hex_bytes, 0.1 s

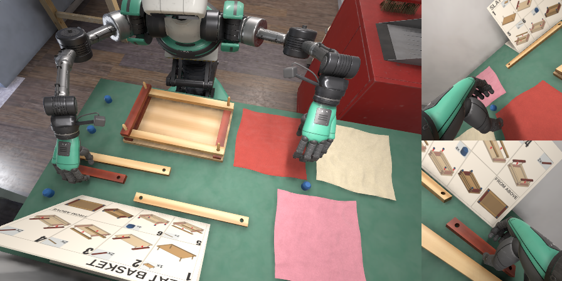R -389 668 258, 0 100 1, -12 1 -99, 35, tips 15 22 124, 21 72 125, 4 72 125, -13 73 122, -28 75 109. L 255 549 291, 0 100 0, 24 0 97, 59, tips 15 -10 124, 21 -84 126, 4 -84 125, -13 -85 122, -28 -87 109. Base. Camera 1511, 1 88 48, 100 -1 0

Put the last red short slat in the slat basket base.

7FB7FD80B800800800A14800800800800800800800800800800800800800800800800800800800800800607800800800800800800800800800800800800800800800800800800
